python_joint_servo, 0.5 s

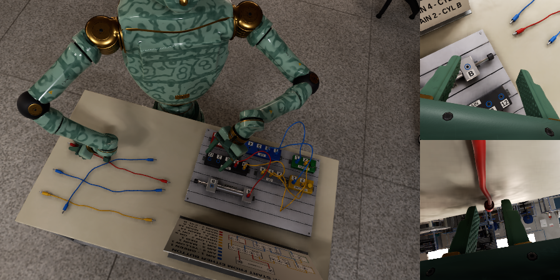R joints 69 58 -124 108 101 -124 51, 206 -466 837, -40 -71 -58, 87 -49 0, 29. L joints 69 41 -70 114 95 -76 21, 456 60 1038, 21 -54 -82, -93 -37 0, 72. Torso joints 389. Base. Camera 831 -144 2083, -39 17 -90, 23 97 9
right.servo_j([1.202, 1.014, -2.170, 1.888, 1.764, -2.161, 0.898])
right.gripper.move(0.029)
left.servo_j([1.197, 0.719, -1.218, 1.998, 1.653, -1.328, 0.373])
left.gripper.move(0.072)
torso.move(0.389)
base.move(0.000, 0.000, 0.000)

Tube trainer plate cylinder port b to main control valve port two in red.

right.servo_j([1.193, 1.016, -2.166, 1.885, 1.745, -2.146, 0.892])
right.gripper.move(0.000)
left.servo_j([1.197, 0.718, -1.218, 1.997, 1.654, -1.328, 0.373])
